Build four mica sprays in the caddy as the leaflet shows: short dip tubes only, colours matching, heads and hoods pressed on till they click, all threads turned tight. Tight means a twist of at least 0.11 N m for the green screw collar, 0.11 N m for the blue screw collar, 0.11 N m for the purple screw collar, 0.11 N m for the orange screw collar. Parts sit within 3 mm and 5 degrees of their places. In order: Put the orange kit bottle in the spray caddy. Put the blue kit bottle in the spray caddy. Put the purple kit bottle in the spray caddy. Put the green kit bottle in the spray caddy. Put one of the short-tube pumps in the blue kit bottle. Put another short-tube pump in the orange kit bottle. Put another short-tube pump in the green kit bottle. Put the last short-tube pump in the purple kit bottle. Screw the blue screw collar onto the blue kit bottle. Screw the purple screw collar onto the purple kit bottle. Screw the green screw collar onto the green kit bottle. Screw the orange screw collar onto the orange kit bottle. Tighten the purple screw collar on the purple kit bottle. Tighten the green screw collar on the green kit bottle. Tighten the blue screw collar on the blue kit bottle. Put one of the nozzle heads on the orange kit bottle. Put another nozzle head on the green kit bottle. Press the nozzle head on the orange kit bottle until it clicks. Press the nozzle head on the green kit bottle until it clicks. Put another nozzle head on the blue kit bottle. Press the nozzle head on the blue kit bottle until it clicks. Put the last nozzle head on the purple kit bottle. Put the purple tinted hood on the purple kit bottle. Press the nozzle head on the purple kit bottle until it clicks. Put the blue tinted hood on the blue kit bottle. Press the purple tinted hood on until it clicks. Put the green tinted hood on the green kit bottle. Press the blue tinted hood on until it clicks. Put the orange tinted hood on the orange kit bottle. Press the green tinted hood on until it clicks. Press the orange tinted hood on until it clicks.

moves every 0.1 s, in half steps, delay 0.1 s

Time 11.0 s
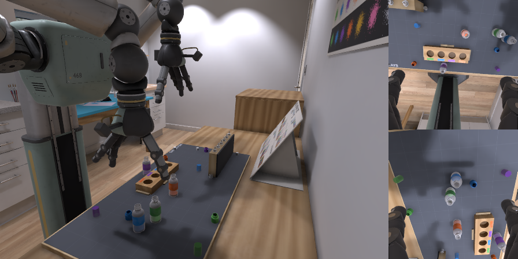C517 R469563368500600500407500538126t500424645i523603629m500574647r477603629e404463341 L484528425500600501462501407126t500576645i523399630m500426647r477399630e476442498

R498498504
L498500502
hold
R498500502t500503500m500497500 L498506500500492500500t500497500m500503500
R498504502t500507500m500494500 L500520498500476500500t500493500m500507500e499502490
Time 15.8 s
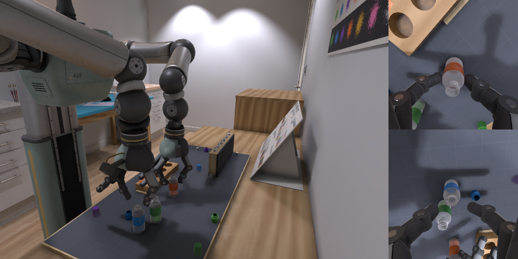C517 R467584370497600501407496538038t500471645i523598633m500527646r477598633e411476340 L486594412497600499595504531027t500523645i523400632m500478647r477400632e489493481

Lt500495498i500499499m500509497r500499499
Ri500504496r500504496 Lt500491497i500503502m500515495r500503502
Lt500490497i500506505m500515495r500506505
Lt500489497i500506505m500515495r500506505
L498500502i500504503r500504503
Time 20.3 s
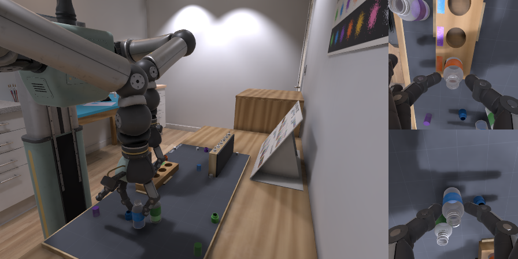C517 R467590370497600501407496537027t500476645i523602629m500521646r477602629e412480340 L464587420497600500593503462034t500526645i523419643m500475646r477419643e489484483

R500420536i500494505m500486496r500494505e501458512 L514424539i500487491r500487491
R504430564t500511496i500494505m500486495r500494505e515464521 L526436565500500500500i500490492r500490492
R507448592i500494505r500494505e536472534 L539458588i500493494r500493494
R508470610t500510497i500493505m500485495r500493505e553484543 L544480604502500498500i500496496r500496496
R509486620i500494504r500494504e563492550 L548494609i500497498r500497498
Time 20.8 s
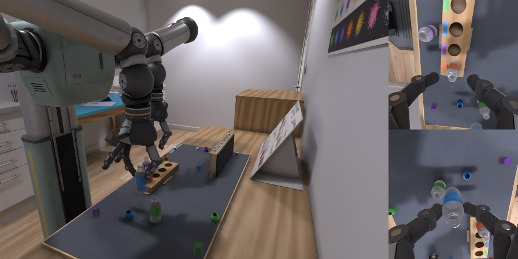C517 R468570386497600501407497538024t500478644i523593637m500520646r477593637e416468347 L471569436497600500593502463038t500528645i523400631m500473646r477400631e493470505

R507496622e567498558 L548500609500500498500
R507498626i500496502r500496502e570502566 L549502613
R507500626e568504572 L546504612502500498500
R507504624i500496502r500496502 L546508608502500498500
R507514620i500495502r500495502 L542512600
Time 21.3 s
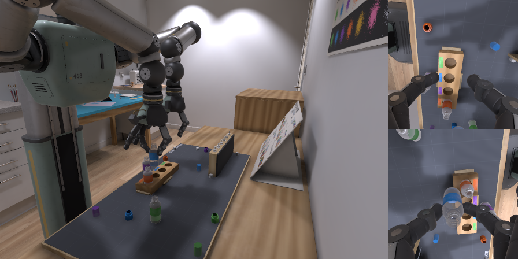C517 R471569416497600501407497538024t500478644i523586641m500519646r477586641e431468361 L483570464499600500593501463038t500528645i523397629m500473646r477397629e495470531

R508538604 L530516574500500498500
R505560584i500495502r500495502 L519518543
R501562546i500496502r500496502 L507512518
R499548514
R498524500 L496498494
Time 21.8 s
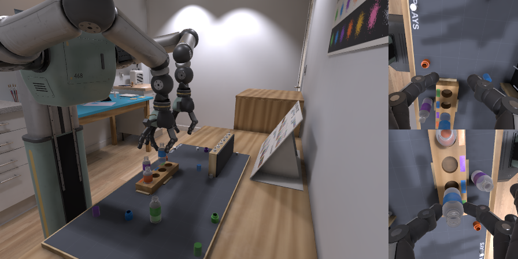C517 R473582442497600500407497538024t500478644i523579644m500519646r477579644e446478380 L491574481499600499593500462038t500528645i523397629m500473646r477397629e492475549

R496506498
R496498500500500500500 L496498500
hold
R498500498
R498508494502500498500
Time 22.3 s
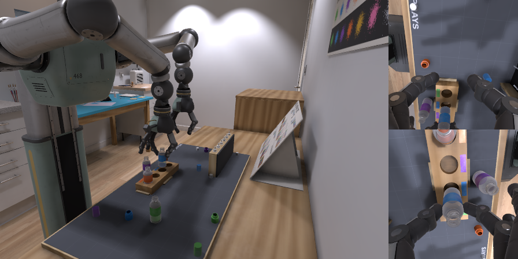C517 R472584442497600501407497537024t500478644i523578645m500519646r477578645e447479381 L490574481500600500593500462038t500528645i523397629m500473646r477397629e492475548

R496518492506500498500e497512488
R494526494e500516492
R496530498e504522502
R498528500e504520500
R498522500e504518504
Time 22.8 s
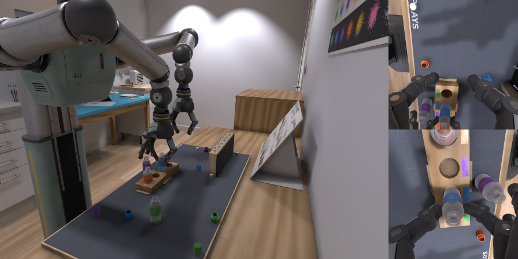C517 R472591441497600503407496537024t500478644i523578645m500519646r477578645e447483379 L490574481500600500593500462038t500528645i523397629m500473646r477397629e492474548

R498512500e502510500
Re500504498
hold
hold
Rt500508498m500489497
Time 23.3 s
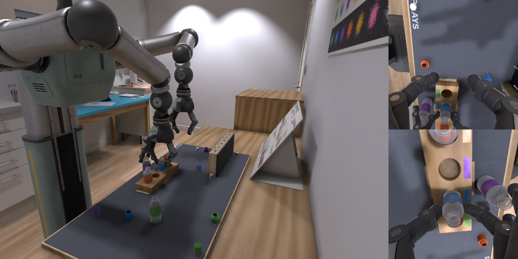C517 R472593441498600504407497537024t500478644i523578645m500520646r477578645e447484379 L490574481500600500593500462038t500528645i523397629m500473646r477397629e492475548

R496498498t500503499m500496499
R496496498t500499500m500501500
R498494498
Rt500499500
R498492500t500499500m500500499
R496476500t500497500m500502500 L494498494500496500500
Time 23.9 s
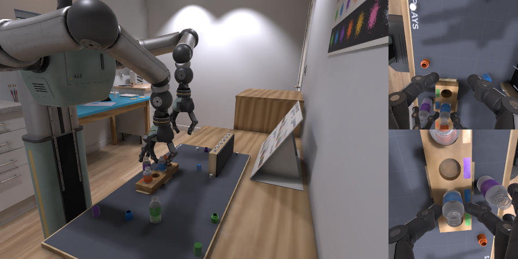C517 R472592441497600503407496537028t500477645i523578645m500522646r477578645e447484379 L490574481500600500593500462038t500528645i523397629m500473646r477397629e492475548

R498458498t500494500i500508496m500505500r500508496 L489500491500494500500
R498438494i500515491m500505500r500515491 L483502485500490500500e505492478
R497424486t500497500i500519488r500519488 L479502479500486500500e506492472
R500430462i500515490m500502500r500515490 L472502474500482500500e508500467
R500444434i500511492r500511492 L466504468500478500500e512510463
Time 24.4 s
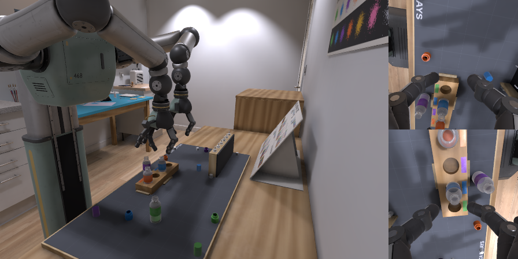C517 R472577439498600503407497537038t500471645i523593636m500527646r477593636e444476377 L487575477500600500596500471038t500528645i523397629m500473646r477397629e493473545

R503470408i500506495r500506495 L464504462500476500500e511508455
R504494392i500504497r500504497 L462506460500472502500
R505510385498500500500e457500442 L460506458500470502500
R507516383i500501499r500501499e457502446 L460504458500470502500
R505520385e459510450 L458506458500472502500
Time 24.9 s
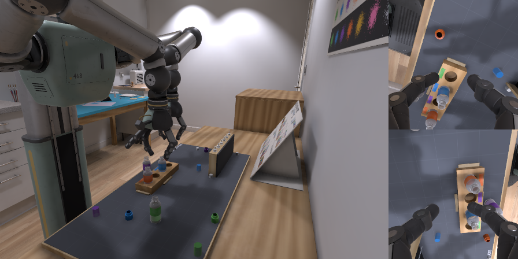C517 R474574412497600503407497537038t500471645i523603629m500527646r477603629e432470360 L477576467499600500600501497038t500528645i523397629m500473646r477397629e496475533

R504522388498500500500e461512456 L458506458500472502500
R504526390i500503497r500503497 L460506460500470502500
R504528402498502500500i500504496r500504496 L460506460498472500500
R504528430i500504496r500504496 L460508462498472500500
R502524460498500500500 L460510464500472502500
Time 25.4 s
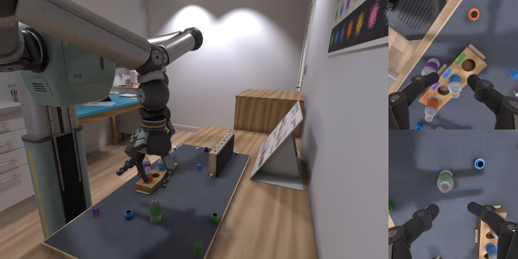C517 R476581382497600502408496538038t500471645i523599632m500527646r477599632e421474348 L466578455498600499597502524038t500528645i523397629m500473646r477397629e497478517

R499512484 L466510466500474502500
R500502496 L468512472500478502500
L475512477500482502500
L481512483500486500500
L487512491498492500500
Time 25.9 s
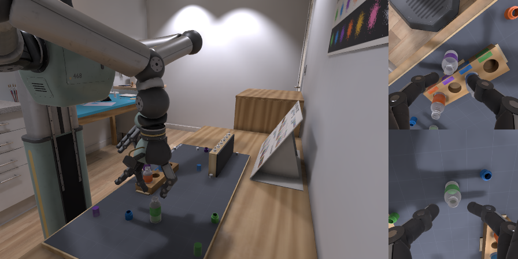C517 R476584378497600502408496538038t500471645i523599633m500527646r477599633e420476347 L458582446497600500590503544038t500528645i523397629m500473646r477397629e496482504

L492510496498496500500
R498498504 L498504500
hold
hold
hold
L498520504e500508496
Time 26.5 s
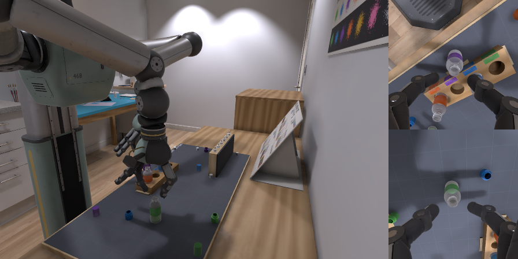C517 R476584379497600501408496538038t500471645i523599633m500527646r477599633e420476347 L457584445497600499588503547038t500528645i523397629m500473646r477397629e496484502

L498540506
L498546506
L498542504
L498526502
hold
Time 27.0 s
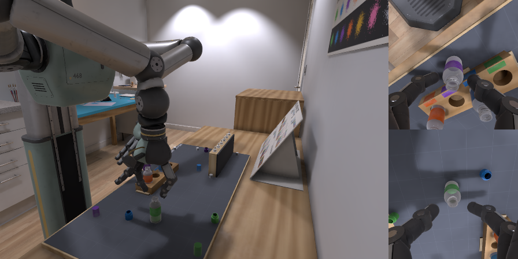C517 R476584379497600502408496538038t500471645i523599633m500527646r477599633e420476347 L457593446497600499588503547038t500528645i523397629m500473646r477397629e496490501

hold
hold
L500500502t500498500m500501500
L500502502t500495500m500505500
L498502502
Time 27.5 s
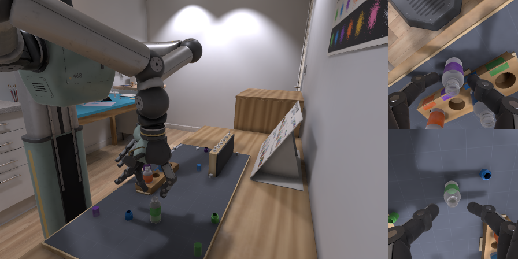C517 R476584379497600502408496538038t500471645i523599633m500527646r477599633e420476347 L457594446497600499588503547035t500527645i523397629m500474646r477397629e496491501

Lt500495500m500505500
Lt500495500m500505500
L498494502t500500501m500501500
L498480500t500497499m500506498
L502464498500506500500t500493497i500504503m500512496r500504503
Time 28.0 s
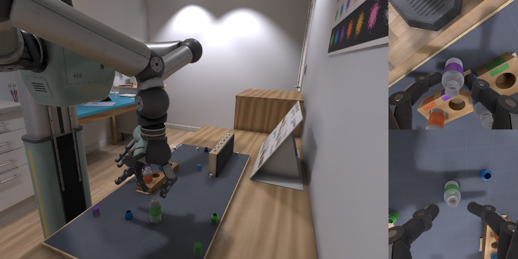C517 R476584379497600502408496538038t500471645i523599633m500527646r477599633e420476347 L457594446497600499588503547029t500524645i523397629m500478647r477397629e496491501

L509446487500526500500t500489496i500507506m500516494r500507506
L521434475500550500500m500515495
L530440462500570500500t500490497i500506505m500515495r500506505e487444487
L535456454500582500500t500490497i500506505r500506505e482452473
L534484456500580500500i500507505r500507505
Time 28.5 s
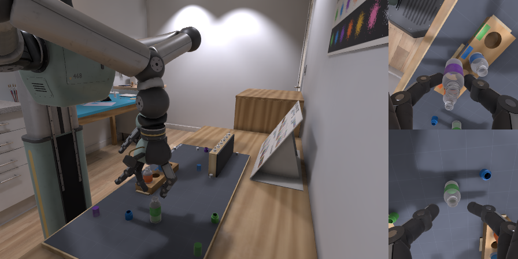C517 R476584379497600501408496538038t500471645i523599633m500527646r477599633e420476347 L464579437496600501600504498024t500522644i523406636m500480646r477406636e494477498

L528512462500570500500
L519530477498546500500
L508534494498520498500
L500520502
hold
